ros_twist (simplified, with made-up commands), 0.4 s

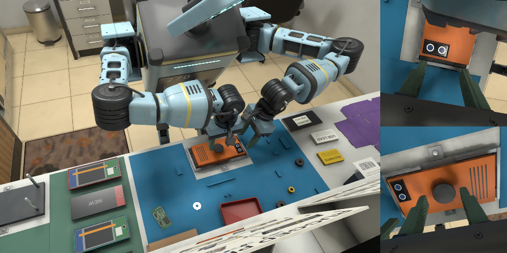R 424 6 55, -1 -1 -100, 3 -100 0, 50. L 420 108 44, 0 -27 -96, -100 -3 1, 52. Base. Camera 882 -269 770, -60 22 -77, 30 95 4

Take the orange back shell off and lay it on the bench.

right_twist: {linear: {x: 0.000, y: 0.000, z: -0.004}, angular: {x: 0.00, y: 0.00, z: 0.00}}
right_gripper: {position: 0.050}
left_twist: {linear: {x: 0.001, y: -0.003, z: -0.002}, angular: {x: 0.00, y: 0.00, z: 0.00}}
left_gripper: {position: 0.052}
cmd_vel: {linear: {x: 0.000, y: 0.000}, angular: {z: 0.000}}
